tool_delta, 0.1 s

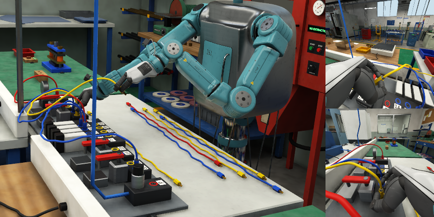R -316 559 1851, -63 76 -13, -20 0 98, 16, tips 17 25 106, 17 69 108, 7 43 75. L -125 400 1566, -62 74 25, 38 0 92, 2, tips 18 -34 106, 19 -57 107, 7 -45 63. Base. Camera 633, 2 28 96, 100 -6 0

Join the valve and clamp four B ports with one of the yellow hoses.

R499500498500500500499t500500500i500499500m500500500 L500500500500500500498t501491495i501509496m500501501 B500500500
